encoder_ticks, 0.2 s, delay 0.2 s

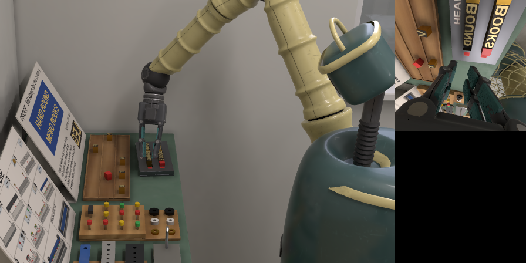R joints 155 15 -20 111 24 -57 44, 622 -375 79, -5 46 -88, -99 -10 0, 24. Torso joints 444. Base. Camera 215 1326 997, 14 -89 -43, -98 -18 5
3807,2218,1825,3312,2317,1404,2554,24,444,0,0,2048

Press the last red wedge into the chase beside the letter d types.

3778,2134,1868,3318,2552,1560,2807,24,444,0,0,2048
